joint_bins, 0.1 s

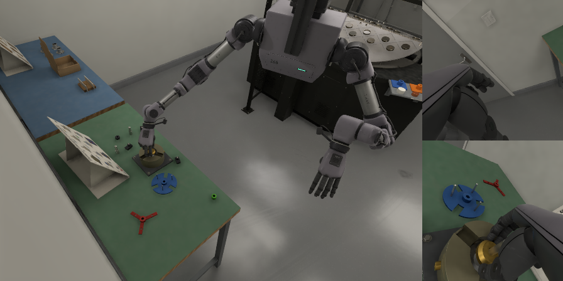R joints 6 37 56 75 -45 -61, 416 -546 81, 0 0 -100, 94 35 0, 39, tips 15 18 124, 23 72 125, 5 72 126, -12 43 56, -28 40 51. L joints 9 40 127 -145 92 -157, 441 269 409, 0 0 -100, -100 0 0, 96, tips 15 12 123, 26 -105 124, 5 -106 125, -16 -106 122, -40 -102 103. Torso joints 737. Base. Camera 1138 142 1193, -63 -28 -72, -46 88 5

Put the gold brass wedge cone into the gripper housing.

128 128 128 128 128 128 106 127 127 128 128 128 128 128 128 128 128 128 128 128 128 128 128 128 128 128 128 128 255 128 128 128 128 128 128 128 128 128 128 128 128 128 128 128 128 128 128 128
